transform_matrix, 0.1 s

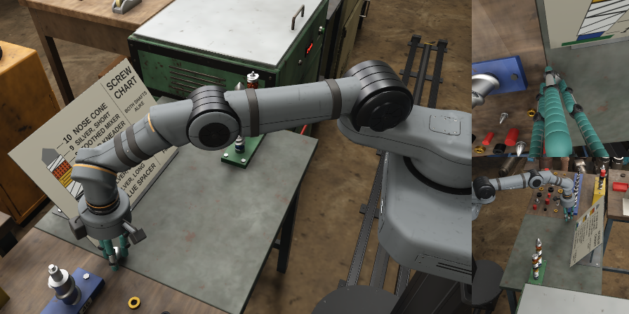R 696 229 22, 9 4 -100, 47 -88 0, 32. Base. Camera 265 612 841, 23 -67 -70, -95 -32 -1
matrix: 0.880 0.466 0.090 0.696 0.464 -0.885 0.044 0.229 0.100 0.003 -0.995 0.022; gripper: 0.032
base: 0.000 0.000 0.000

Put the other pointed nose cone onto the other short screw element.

matrix: 0.884 0.459 0.093 0.692 0.455 -0.888 0.062 0.223 0.111 -0.013 -0.994 0.056; gripper: 0.000
